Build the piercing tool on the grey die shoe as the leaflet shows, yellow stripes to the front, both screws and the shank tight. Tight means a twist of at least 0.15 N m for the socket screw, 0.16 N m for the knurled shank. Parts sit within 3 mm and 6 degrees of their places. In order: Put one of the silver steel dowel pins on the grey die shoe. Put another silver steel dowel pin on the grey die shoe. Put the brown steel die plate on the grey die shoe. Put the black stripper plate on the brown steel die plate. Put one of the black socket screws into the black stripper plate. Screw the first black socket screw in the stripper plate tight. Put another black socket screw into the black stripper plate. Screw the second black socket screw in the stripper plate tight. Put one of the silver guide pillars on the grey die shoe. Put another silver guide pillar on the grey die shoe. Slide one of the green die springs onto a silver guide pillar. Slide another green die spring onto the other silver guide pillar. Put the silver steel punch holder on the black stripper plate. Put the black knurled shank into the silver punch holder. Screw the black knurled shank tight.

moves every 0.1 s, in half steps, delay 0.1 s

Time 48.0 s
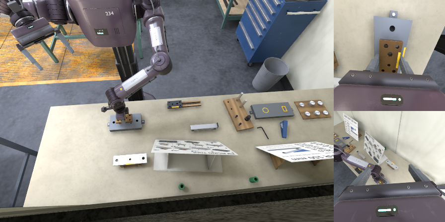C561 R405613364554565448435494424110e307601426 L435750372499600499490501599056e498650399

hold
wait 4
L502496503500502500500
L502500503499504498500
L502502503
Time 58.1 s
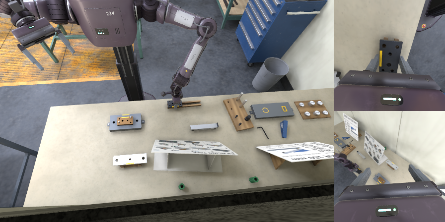C561 R406613364554566448435494424110e307601425 L518759408500600501483499599056e554637448

L445454476500450500500
L431460471500432500500
L426468470499424498500
L427474472500420500500
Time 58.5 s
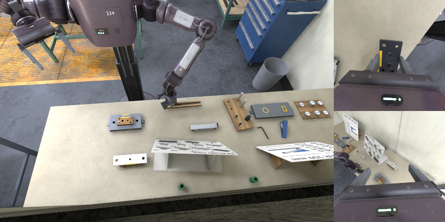C561 R406613364554566447435494425110e307601425 L505751401500600500440500580056e551639441

L427476472498418501500
L426478470497418500500e467516442
L427480472500418500500
L429480471500418500500
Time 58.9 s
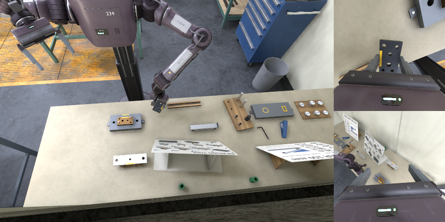C561 R406613364554566447435494425110e307601425 L489747395500600500405500530056e545643430

L427482472500420500500
L426484470497420500500
L426486470497418500500
L427486472500418500500e440520450
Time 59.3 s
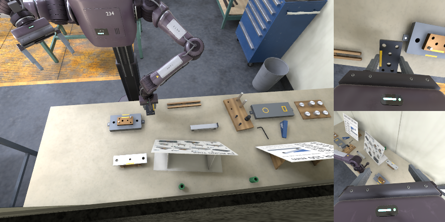C561 R405613364554566447435494425110e307601425 L473744388500600499405500469056e534649419

L427488472500418500500e436504443
L427488472498418501500e432488441
L427490472498420501500e428482444
L426492470498418501500e427488452
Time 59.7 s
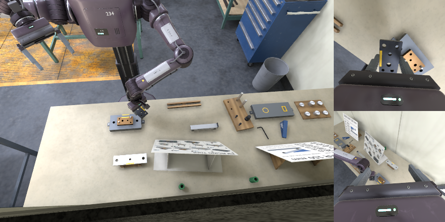C561 R405613364554565447435494425110e307601426 L456743381501600500441500419056e520648407

L426496470500418500500e422494458
L427500472500422500500e419506468
L434508474497436500500e429518481
L445516479497452500500e437522489
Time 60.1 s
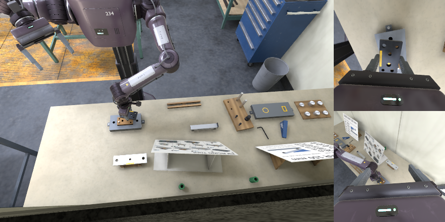C561 R405613363554565447435494425110e307601426 L438745373502600500498500400056e503650401

L465520486498470501500e454518495
L484520495498486501500
L498518501498494501500
L504512502
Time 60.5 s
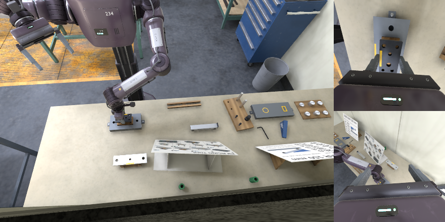C561 R405613364554565448435494424110e307601425 L435750372501600499509499400056e497653400

hold
L500496503
hold
hold
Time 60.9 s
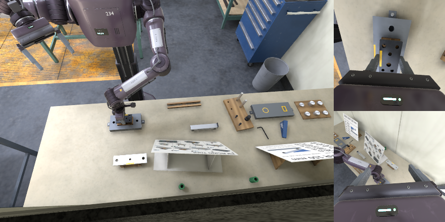C561 R405613364554565447435494424110e307601426 L435750372501600499509499400056e497654400

hold
hold
L505496504
hold
hold
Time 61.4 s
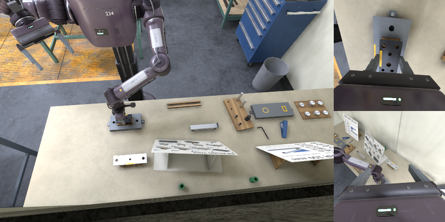C561 R405613364554565448435494424110e307601426 L435750372501600499509499400056e497654401

L502494503
hold
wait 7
L502498503
L501504502503500500500
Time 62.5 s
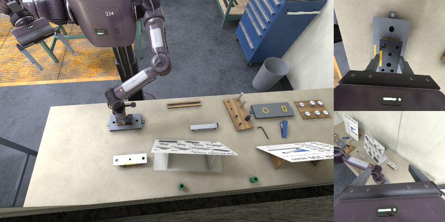C561 R405613364554565447435494424110e307601426 L435750372501600499509499400056e497654401

L503506500
L501506502
L501506504
L502506503
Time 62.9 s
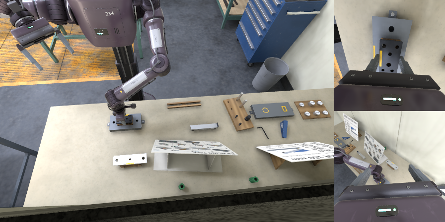C561 R405613363554565448435494424110e307601426 L435753372501600501509500400056e496655401

L502506503
L502506503
L501506502
L501506502
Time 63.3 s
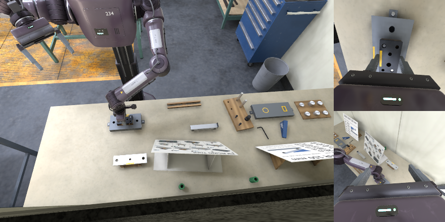C561 R405613364554565447435494424110e307601426 L435755372501600500509500400056e495656401

L502504503
hold
hold
hold
L502502503500498500514
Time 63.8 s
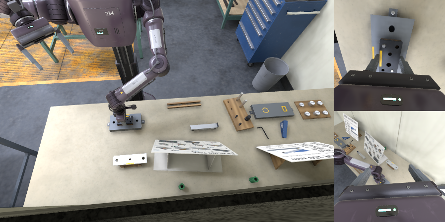C561 R405613364554565447435494425110e307601426 L435756372501600500509500400056e495656401

L502500503
hold
hold
hold
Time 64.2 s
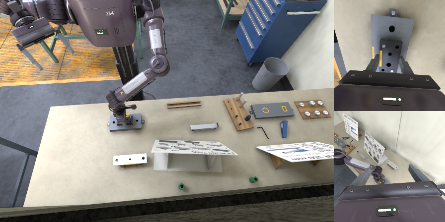C561 R405613364554565447435494424110e307601425 L435756372501600500510500400065e495656401

hold
hold
hold
L502482503500502500500
L501468502498506501500
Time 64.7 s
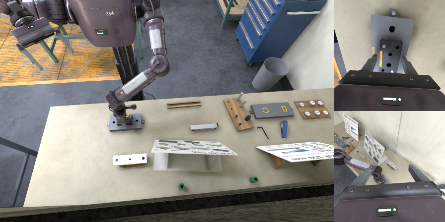C561 R405613364554565447435494424110e307601425 L435755372501600500509500400070e496656401

L500468500492524506500
L499476498487546510500
L499482498481560511500
L498484497477568512500e544472502
